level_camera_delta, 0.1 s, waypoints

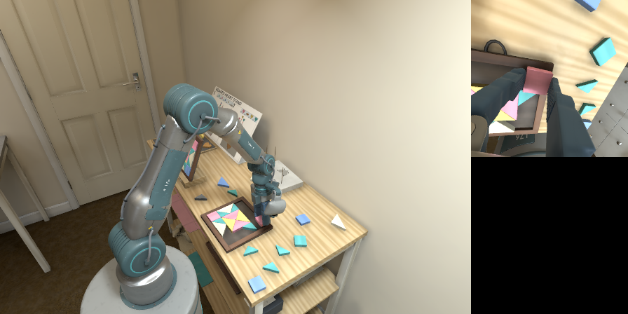R 108 785 737, 9 98 -17, 46 -20 -87, 42. Base. Camera 840, -1 55 84, 100 1 0

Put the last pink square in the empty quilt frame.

R490505503501492500495 B500499500
